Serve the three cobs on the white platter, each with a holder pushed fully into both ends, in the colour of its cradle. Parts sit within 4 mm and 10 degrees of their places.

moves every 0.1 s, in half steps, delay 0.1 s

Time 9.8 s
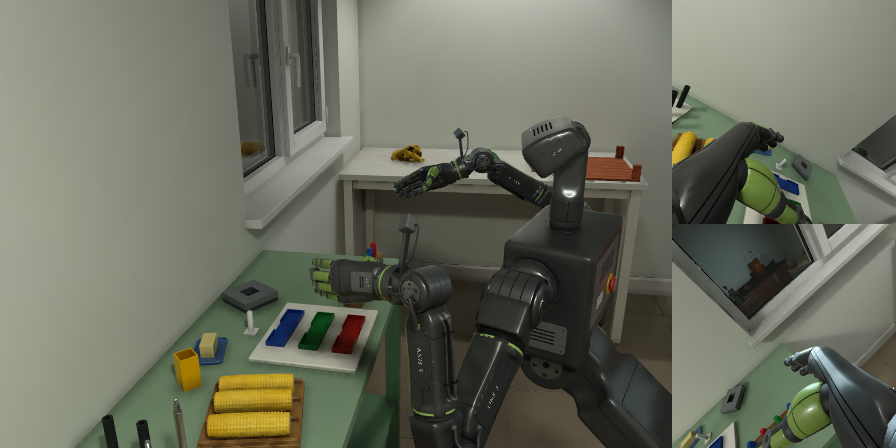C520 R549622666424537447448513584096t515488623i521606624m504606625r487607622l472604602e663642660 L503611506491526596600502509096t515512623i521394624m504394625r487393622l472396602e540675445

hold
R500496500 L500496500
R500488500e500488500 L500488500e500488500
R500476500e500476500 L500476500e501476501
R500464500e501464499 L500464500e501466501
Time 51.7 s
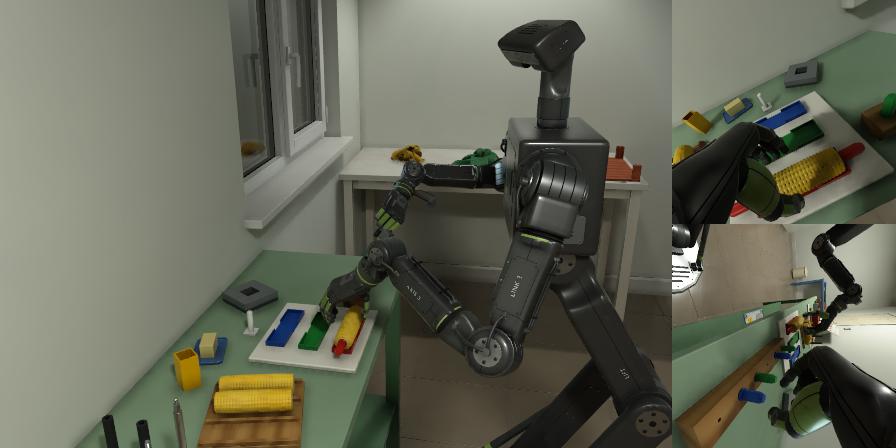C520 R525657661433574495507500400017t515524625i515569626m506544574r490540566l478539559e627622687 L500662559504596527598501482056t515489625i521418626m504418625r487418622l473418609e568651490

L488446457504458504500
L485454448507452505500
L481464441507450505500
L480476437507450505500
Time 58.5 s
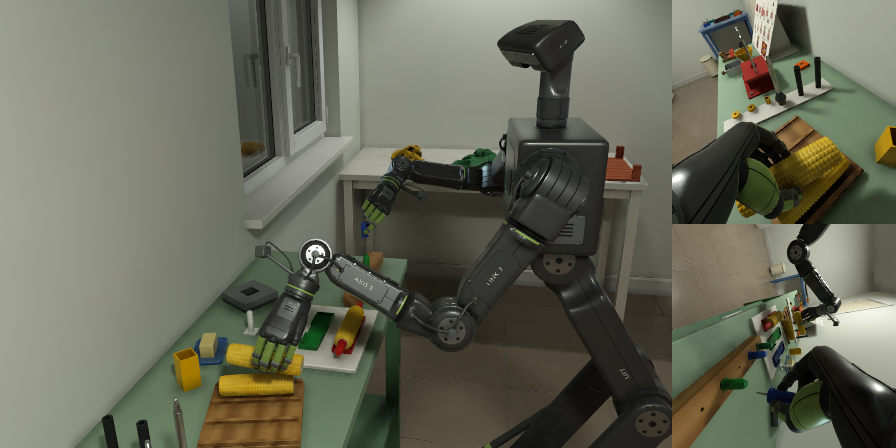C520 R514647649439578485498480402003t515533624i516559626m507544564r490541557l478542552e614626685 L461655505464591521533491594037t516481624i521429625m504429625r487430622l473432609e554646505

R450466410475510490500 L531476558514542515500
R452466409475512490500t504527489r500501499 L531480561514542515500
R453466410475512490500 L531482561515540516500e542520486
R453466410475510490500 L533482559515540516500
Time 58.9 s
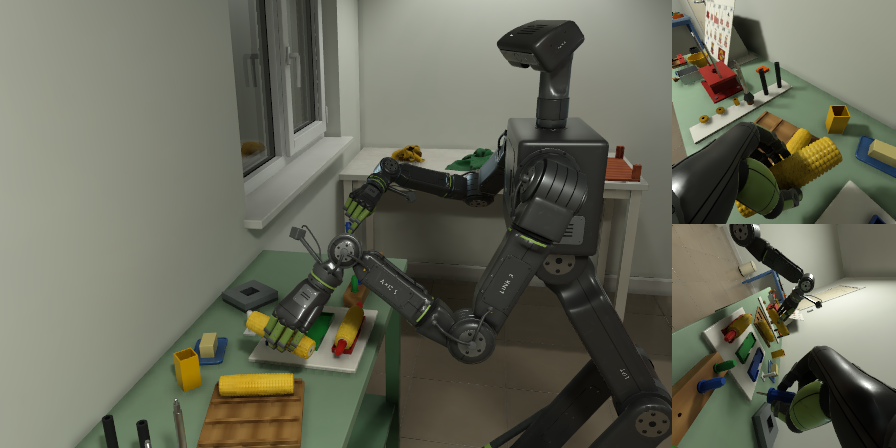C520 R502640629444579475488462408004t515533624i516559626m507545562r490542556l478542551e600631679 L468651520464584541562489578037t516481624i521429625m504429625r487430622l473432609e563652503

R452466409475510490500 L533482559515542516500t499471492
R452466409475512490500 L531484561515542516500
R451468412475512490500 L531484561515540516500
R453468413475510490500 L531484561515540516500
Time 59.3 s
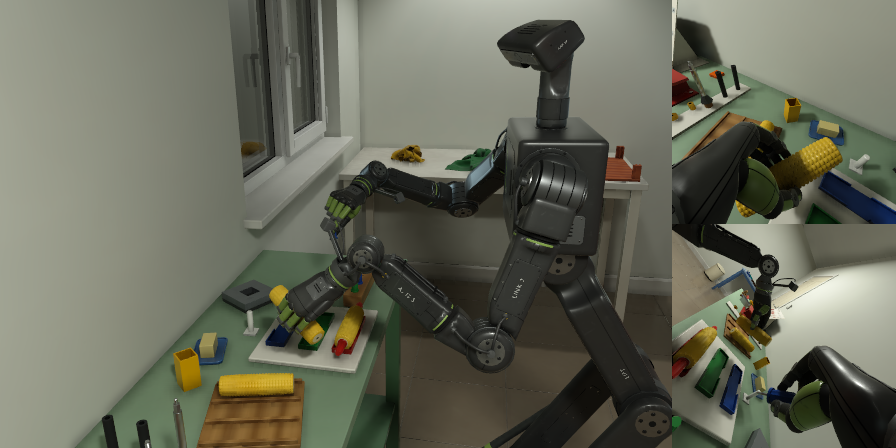C520 R491633609448578465477447418004t515533624i516559626m507545562r490542556l478542551e586635668 L475647534471575560584491553037t515481624i521429625m504429625r487430622l473432609e571655500

R454468412475510490500 L530482562512540516500
R456470413475512490500 L529484558512538516500
R458474416476512492500 L525486551512534513500
R470484429476510492500 L518490535508524509500
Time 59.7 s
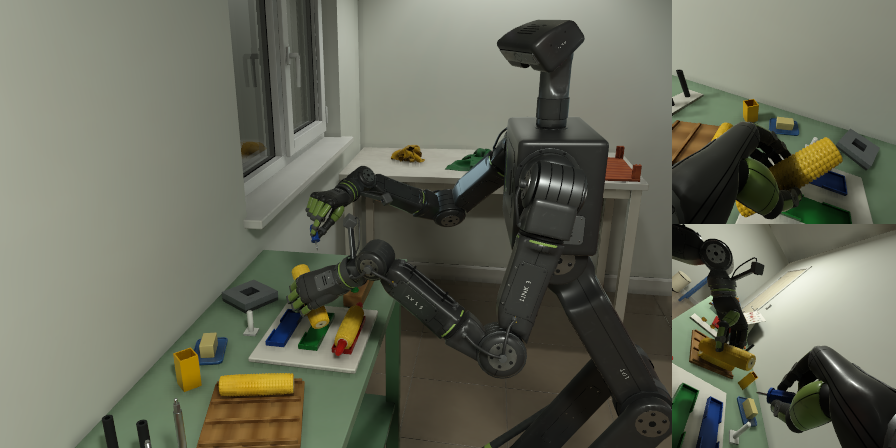C520 R481627590450574455466435432004t515533624i516559626m507545562r490542556l478542551e574637655 L481644548482566573597498526037t515481624i521429625m504429625r487430622l473432609e575655498

R484496444479510492500 L512492522505514506500
R496504466485508495500 L508494512503508503500
R504506483490504498500 L504496504
R504502496496502498500
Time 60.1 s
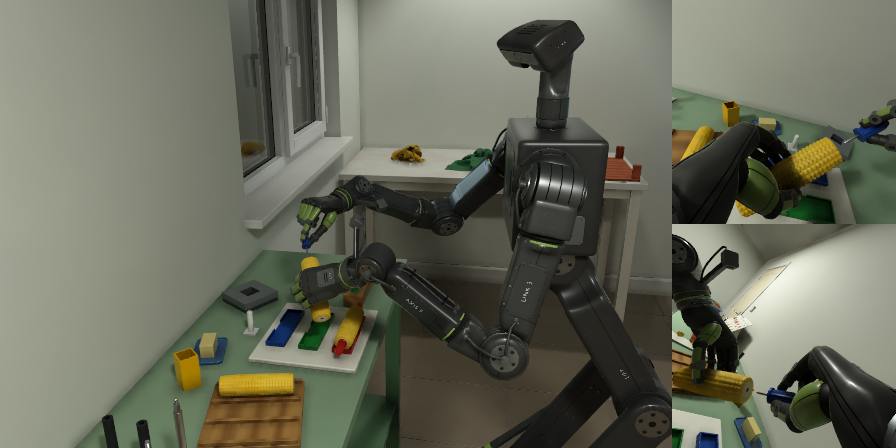C520 R478628581451570449460429442004t515533624i516559626m507545562r490542556l478542551e573640648 L483644551486565575598500518037t515481624i521429625m504429625r487430622l473432609e575655497

hold
hold
R503498500
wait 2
R503498503
L504496502
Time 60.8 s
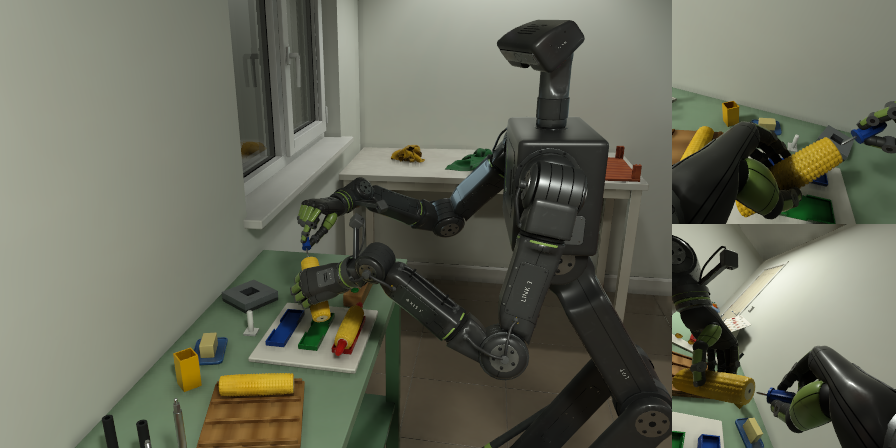C520 R478628580451570448459429442004t515533624i516559626m507545562r490542556l478542551e573640648 L483644551486565575598500518037t515481624i521429625m504429625r487430622l473432609e575655497

hold
hold
hold
R503500497500498497500
R503502492500494497500
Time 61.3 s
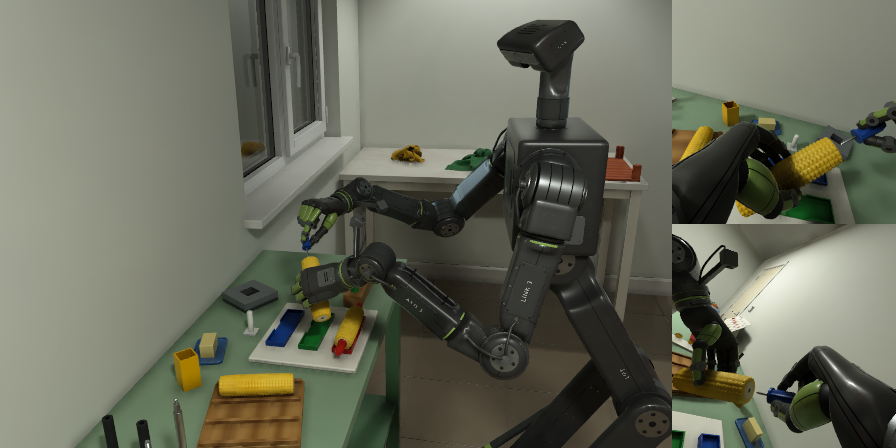C520 R478628581451571448459430442004t515533624i516559626m507545562r490542556l478542551e573640648 L483644551486565575598500518037t515481624i521429625m504429625r487430622l473432609e575655497

R502502490500494497500
R502502493 Lt499471492l499501500
R504500496
R504500496
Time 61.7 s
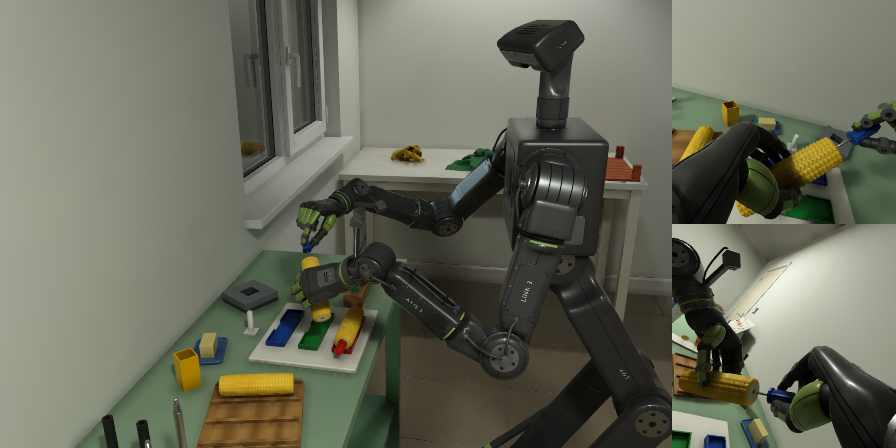C520 R478629579455572447459430441004t515533624i516559626m507545562r490542556l478542551e572640648 L483644551486565575598500518037t515481624i521429625m504429625r487430622l472432609e575655497

R504500496
R504502496
R503502494
R503502494
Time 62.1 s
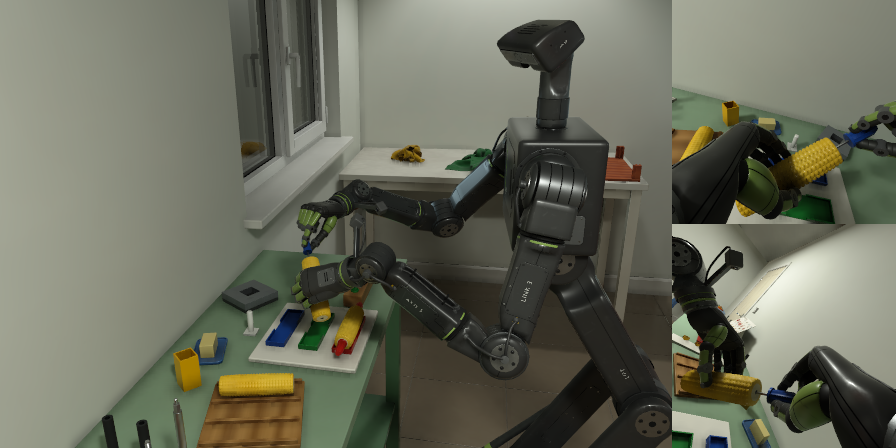C520 R479630578454572447459430441004t515533624i516559626m507545562r490542556l478542551e572640647 L483644551486565575598500518037t514481624i521429625m504429625r487430622l472432609e575655497

hold
R504498499
hold
hold
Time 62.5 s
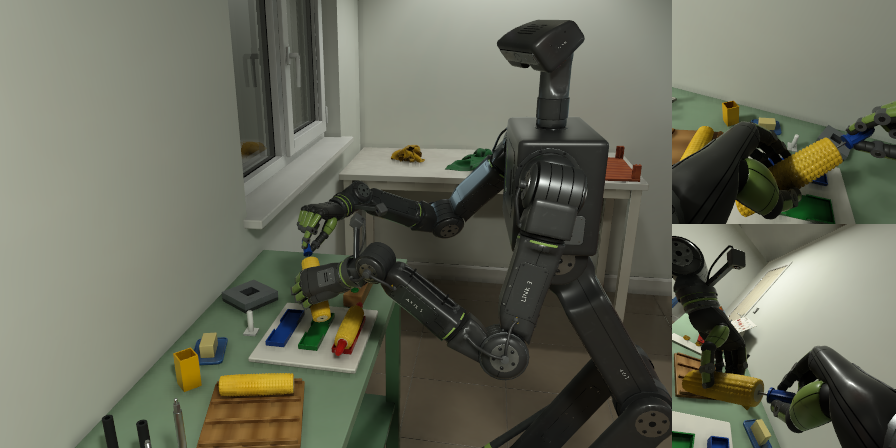C520 R479630577454572447459430441004t515533624i516559626m507545562r490542556l478542551e573640647 L483644551486565575598500519037t514481624i521429625m504429625r487430622l472432609e575655497

R504500499
R504502496499502501500
R507506493496506504500
R510510491491508505500
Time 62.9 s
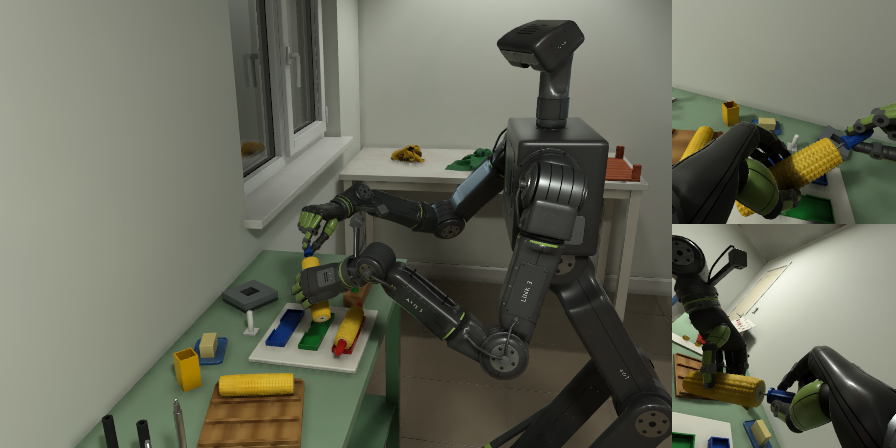C520 R479631576452570447459429443004t515533624i516559626m507545562r490542556l478542551e574642646 L483644551486565575598500519037t514481624i521429625m504429625r487430622l472431609e575655497

R512512489490510504500 Li499517495l501502500
R512514486489510502500
R510514488487508504500
R507510493490506504500
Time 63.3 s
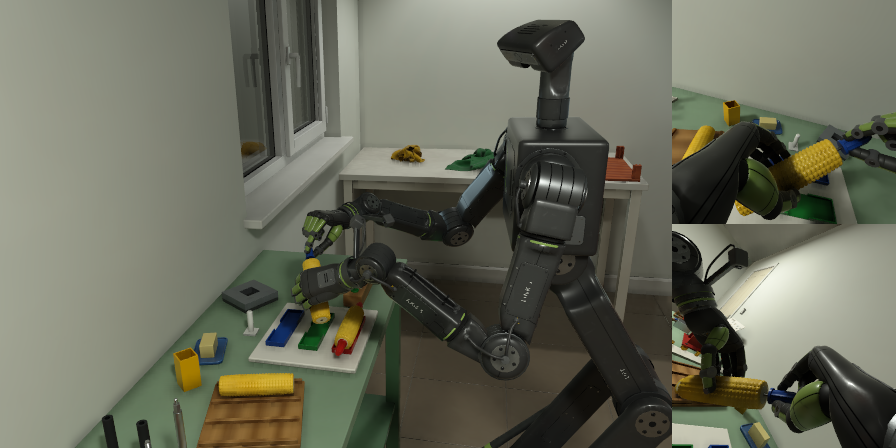C520 R481633574446564445458423452004t513534624i516560626m507545562r490542556l478542551e580647643 L483644550486565575598500519037t512482624i520429625m504429625r487429622l472431609e575655497

R503502497501498499500
R497494500512490495500t508526489r499501500
R493488501517486492500 Lt503471492i500516496
R491488502519486494500
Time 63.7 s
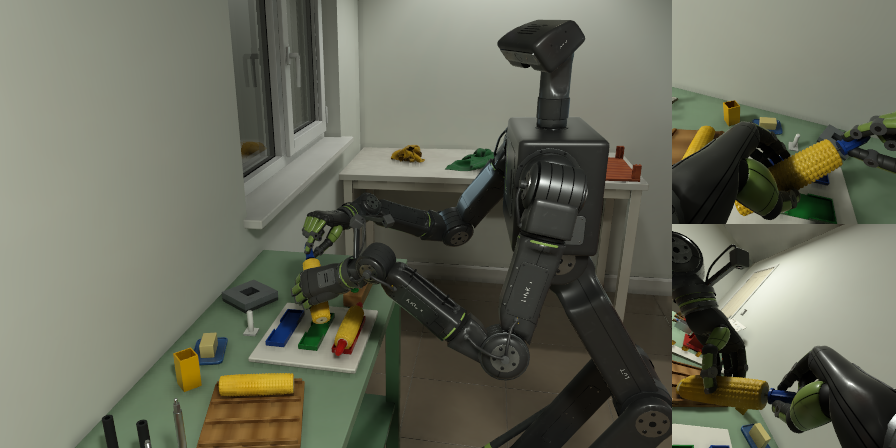C520 R480633575451569446458427445004t514533624i516559626m507545562r490543556l478542551e576644645 L483644551486565575598500519037t513482624i520429625m504429625r487429622l472431609e575655497

R497490503511490498500
hold
R503496500 L503496500
R503496500500500500500
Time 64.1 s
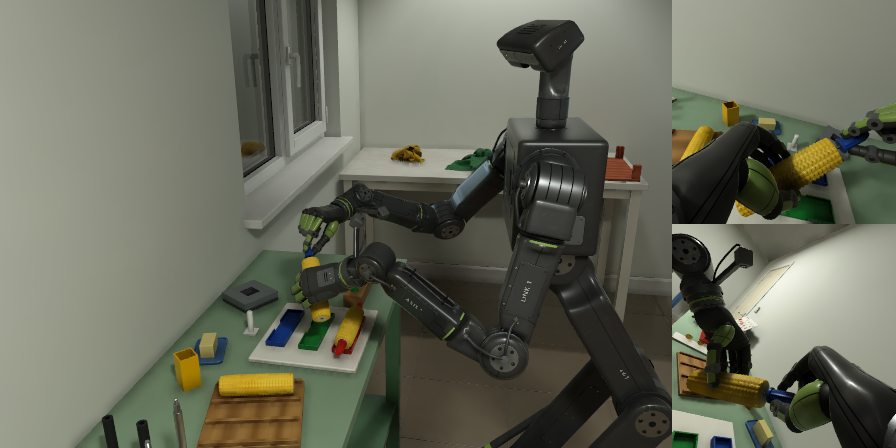C520 R480632575454572448460431440004t516533624i516559626m507545562r489543556l478542551e573641646 L483644551486565575598500518038t514482624i520429625m504429625r487430622l473432609e575655497

Rt503521492i504479491
Rt501507498i501492498
R503494503t500499500i500501500
R505488509t500497500i499503500
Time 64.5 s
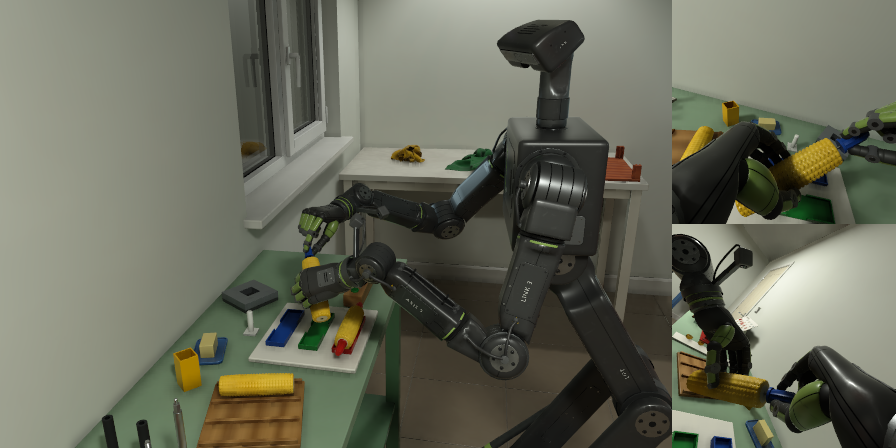C520 R480632575454572448460431440006t516532624i516560626m507545562r489543556l478542551e573641646 L483644551486564575598500518038t514482624i521429625m504429625r487430622l473432609e575655497

R506482519t500495500i499505500
R508474533501500501500t499491500i499509499m500499505r500498503l501498503 L503496503496502504500
R512468543504498502500t499494500i499507499m500499504r500499503l501497504 L503494506490506509500
R522480553513494505500m500499508r500498507l500498504 L504490510482512519500t502471492l499502500
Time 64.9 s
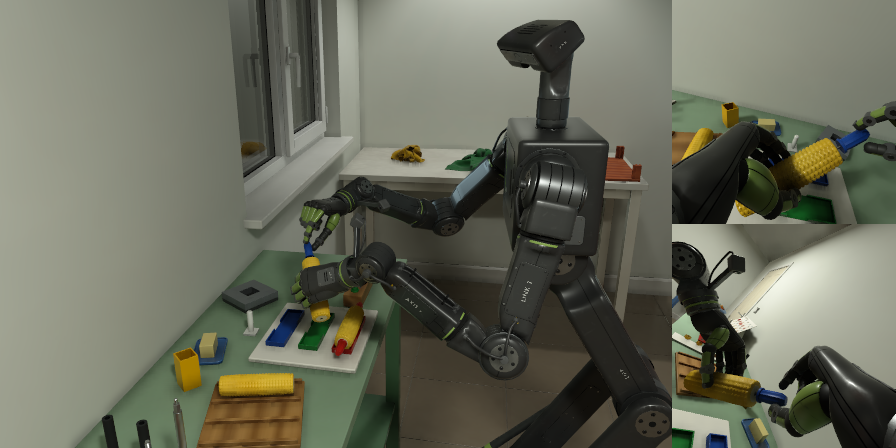C520 R481627582454572449461431439017t515524624i515568625m507544566r490542558l478540553e573639651 L483644551485567573599504516038t514482624i521429625m504429625r487430622l473432609e575655496

R533498562521490511500i500501500m500500505r500500504l501498503 L505490514475516526500
R542518567529488514500t500501500r500499503l501498503 L506488516470520530500
R549534569535486517500m500500502r500500502l501499503 L508488517467522533500
R551540570537484517500i500499500m499500502r500500502 L506488516467522535500
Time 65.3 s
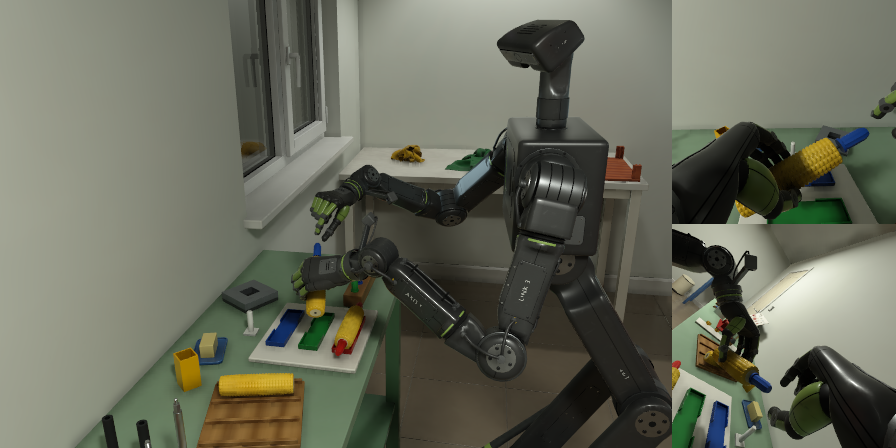C520 R489630597450577460473443423017t515525624i515570625m507544571r490541563l479538557e581636663 L483642554479578559596527499038t514482624i521429625m504429625r487430622l472432610e573653492

R552542569539482516500r500500502 L506488519469522534500
R554546565539482516500m500500502r500500502l500501501 L505490517467522533500
R554550562539484519500m500500502 L506490516466522534500
R557554556539484519500r500499501l500500501 L508490517467522535500
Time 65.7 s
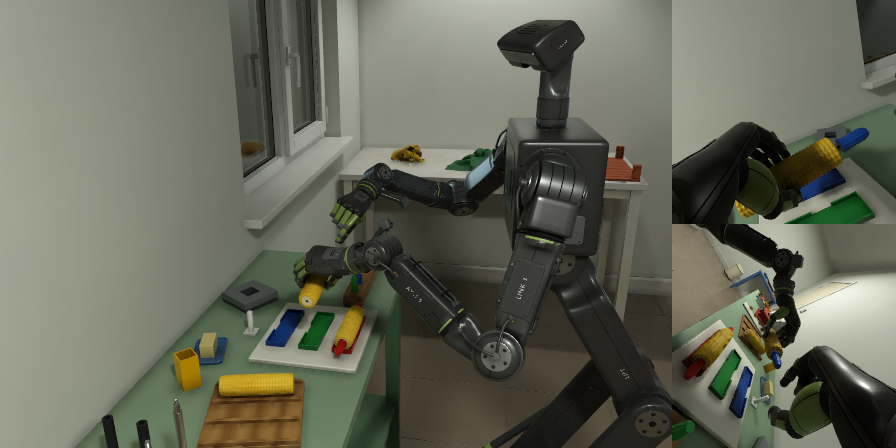C520 R501641612444579477490466406016t515525624i515569625m506543573r490541565l478539559e593633674 L484641558466584543584547473038t515482624i521429625m504429625r487430622l472432610e570651486

R559558549537484517500 L508490517469520534500
R558556542536484516500m500500501 L508492514469520534500
R551552538533486516500 L506492516467522533500
R538540527524490511500 L506492516467522533500
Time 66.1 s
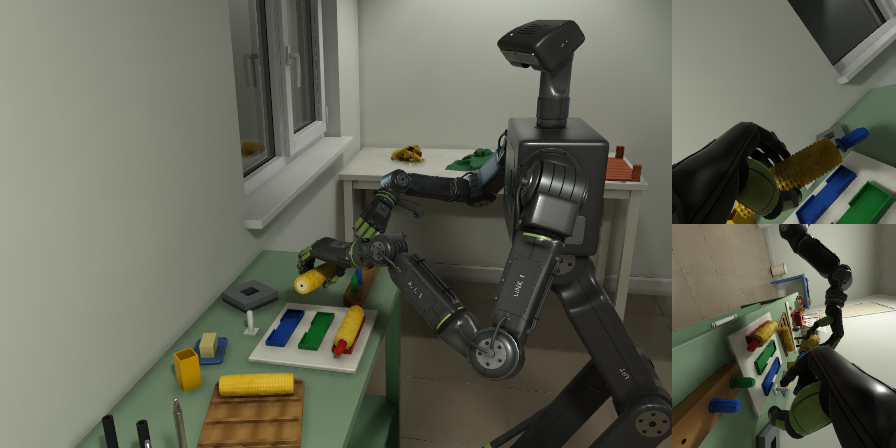C520 R513653623435576492504493400016t515525624i515569625m506543574r490540566l478539559e606629682 L484640561450582528564557448038t515482624i521429625m504429625r487430622l472432610e567647482

R523524517515494505500 L506496516467522533500
R511508506 L508498514469522534500r500503500l501502499
R506502500503498500500 L508500514469522534500
L509500516467522533500
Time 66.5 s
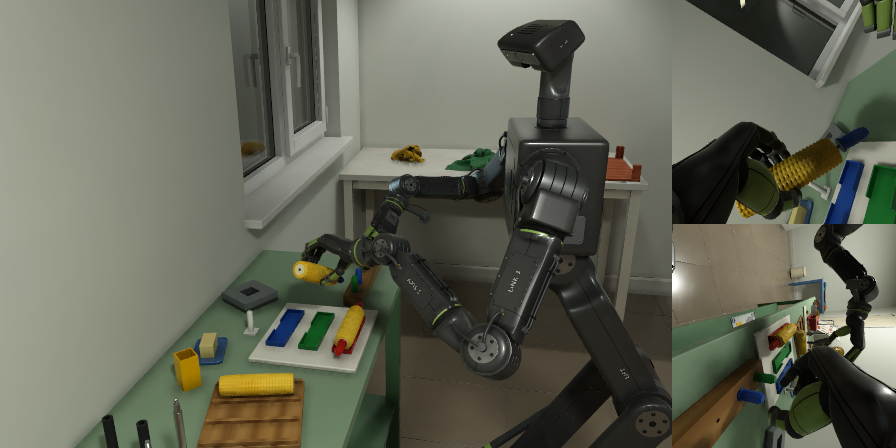C520 R516657625434575495508500400016t515525624i515569625m506543574r490540566l478539559e610628683 L485639565434573518539554425038t515482624i521429625m504430625r487430622l473433609e564644478

L508502514467522533500t500471492m501507498r500504499
L506502516466522534500
L506502516466522534500
L508502514469522534500
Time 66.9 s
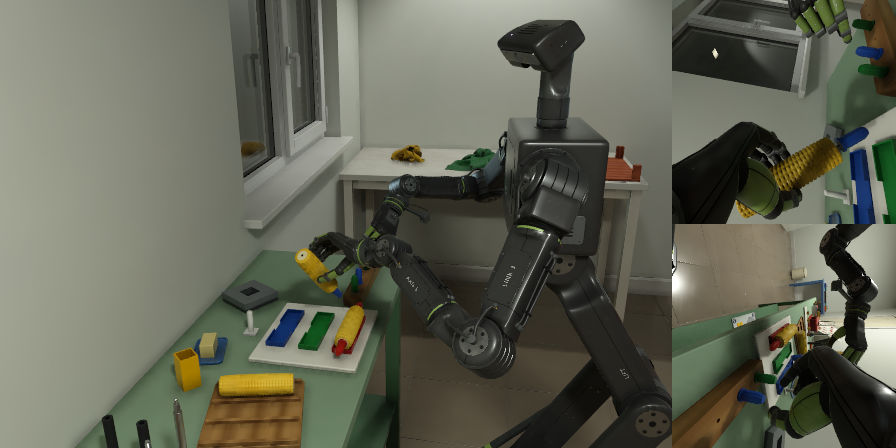C520 R516657625434575495508500400016t515525624i515569625m506543574r490540566l478539559e610628683 L485640568419558512513538408038t515482624i521429625m505430625r487431622l473433609e559639475

L508502514469522534500
L507502513467522533500
L507502513467522533500
L505502512469520531500
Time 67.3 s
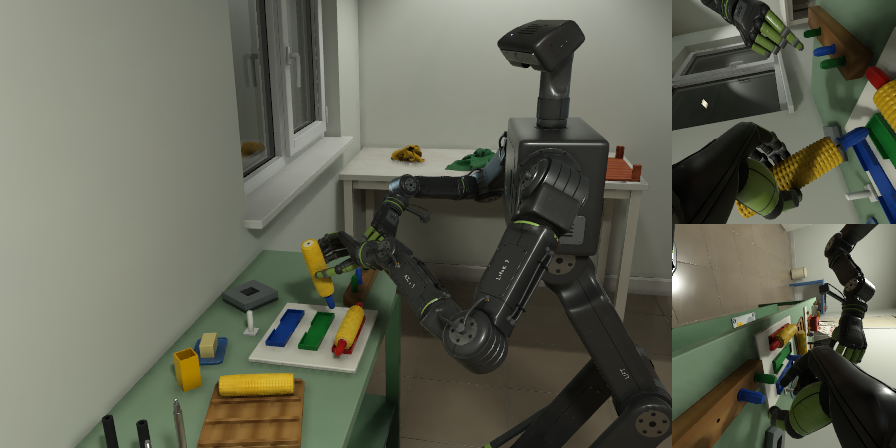C520 R516657625434575495508500400016t515525624i515569625m506543574r490540566l478539559e610628683 L486640572409539514490514401038t515482624i521429625m505430625r487431622l473433609e555634472

L504502510473518527500
L504500507482514519500
L506500503490508512500
hold
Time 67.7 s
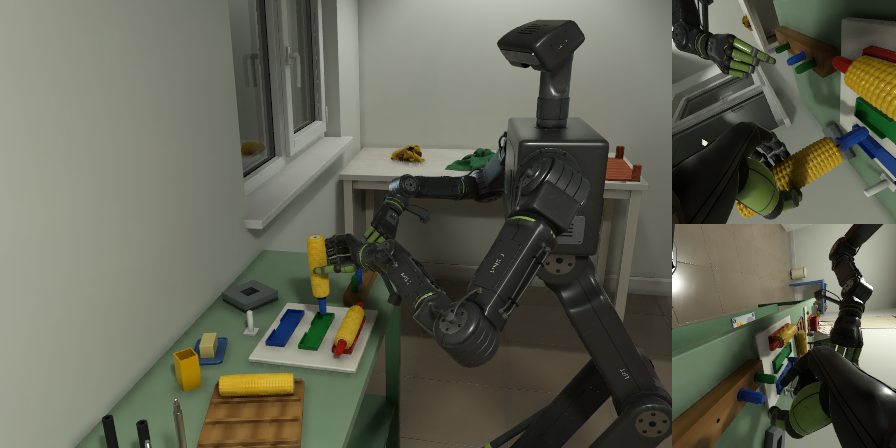C520 R516657625434575495508500400016t515525624i515569625m506543574r490540566l478539559e610628683 L486641574406527519480496402038t515482624i521429625m505430625r487431622l473433609e552630471

L503496500499500501500
hold
Lt499471492r501504499l500501500
hold
R500500500 L501498499
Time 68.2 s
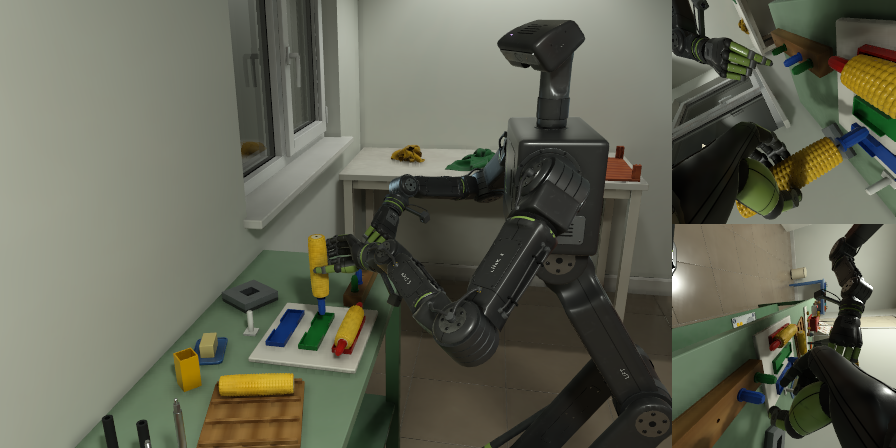C520 R516657625434575495508500400016t515525624i515569625m506543574r490540566l478539559e610628683 L486641574405526519480495402038t515482624i521429625m505429625r487430622l473433609e552630471

R494510500 L501502499
R486524499 L501508499
R480538499 L503514500500500503500
R477546499 L503520500
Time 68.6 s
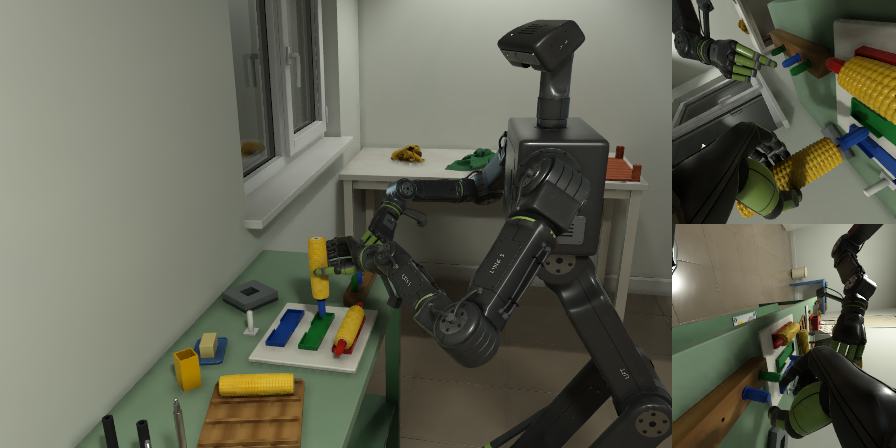C520 R512662625434575495508500400016t515525624i515569625m506543574r490540566l478539559e608631681 L486643574405526519480495402038t515482624i521429625m505429625r487430622l473433609e553632472

R486544499 L504522499498500504500
R496536498 L503520500
R503526500 L503516500500502503500
R504518499 L503508500
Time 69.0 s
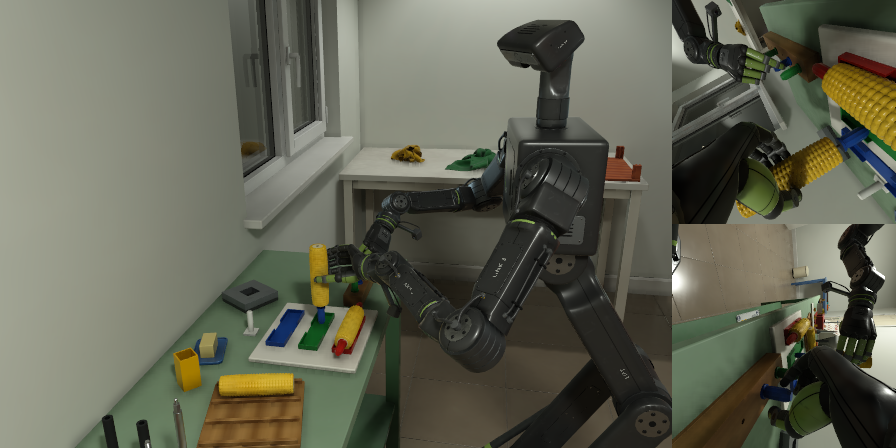C520 R510671625434575495508500400016t515525624i515569625m506543574r490540566l478539559e607634678 L486648574405524519479494402038t515482624i521429625m505429625r487430622l473433609e555635473

R501508499
hold
L501498499
hold
hold
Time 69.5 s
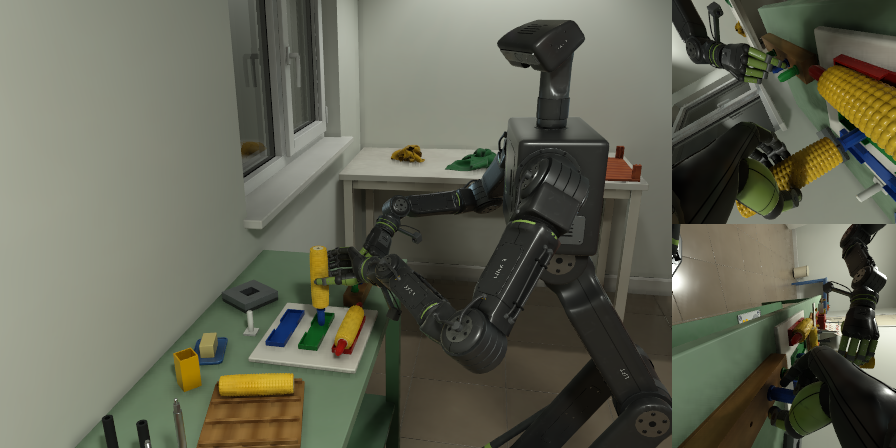C520 R510672625434575495508500400016t515525624i515569625m506543574r490540566l478539559e607634678 L486648574405524519479494402038t515482624i521429625m505429625r487430622l473433609e556635473

Lt498471492
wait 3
Rt500504500i500496500
hold
Rt500504500i500495500
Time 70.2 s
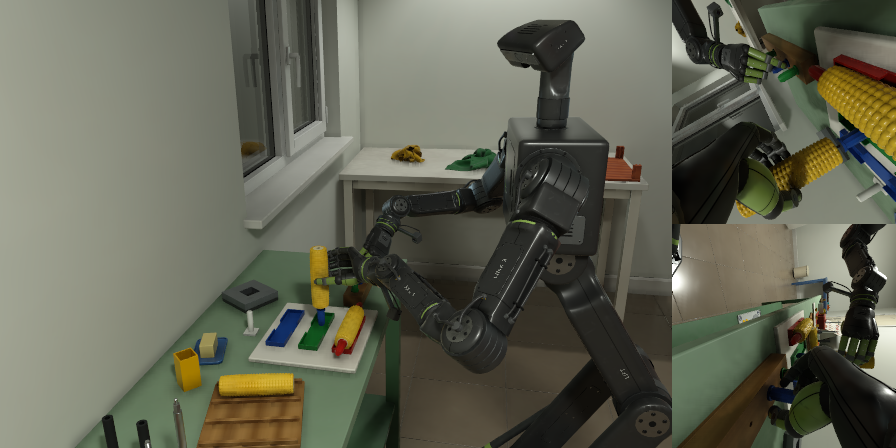C520 R510672625434575495508500400012t515528624i515567625m506543574r490540566l478539559e607634678 L486648574405524519479494402038t515482624i521429625m505429625r487430622l473433609e556635473

Rt499504500i500495500
Ri500495500
Rt500504500i501495500
Rt500504500i500499500
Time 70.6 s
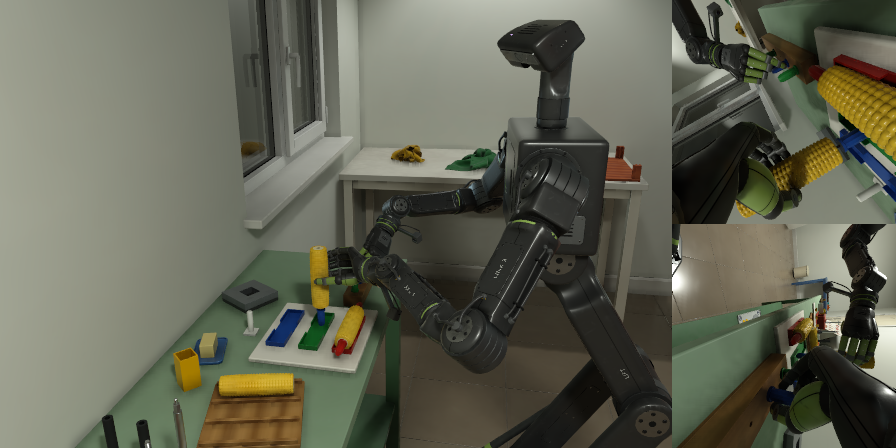C520 R510672625434575495508500400007t515531624i515562626m506543574r490540566l478539559e607634678 L486648574405524519479494402038t515482624i521429625m505429625r487430622l473433609e556635473

Rt500499500i500498500
Rt501512496i502486495m500500498r500501499l501501499
Rt503525490i505473488m500500497r500500497l501501498
Rt504534484i507465482m500500497l501501497
